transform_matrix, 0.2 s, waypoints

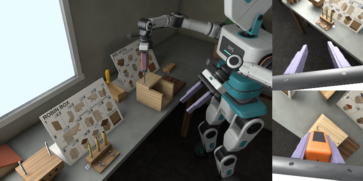R 581 -175 296, -1 0 -100, -36 -93 0, 42. L 517 280 355, 70 0 -71, 0 -100 0, 59. Base. Camera 890 928 985, -18 -77 -61, -97 23 -1
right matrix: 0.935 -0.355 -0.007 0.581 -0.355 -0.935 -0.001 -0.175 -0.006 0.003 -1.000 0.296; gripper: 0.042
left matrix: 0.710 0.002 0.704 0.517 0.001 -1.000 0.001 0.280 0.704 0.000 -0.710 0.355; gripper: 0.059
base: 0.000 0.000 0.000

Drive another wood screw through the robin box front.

right matrix: 0.934 -0.356 -0.011 0.581 -0.356 -0.934 0.002 -0.175 -0.011 0.002 -1.000 0.290; gripper: 0.032
left matrix: 0.712 0.005 0.702 0.516 0.002 -1.000 0.005 0.281 0.702 -0.002 -0.712 0.355
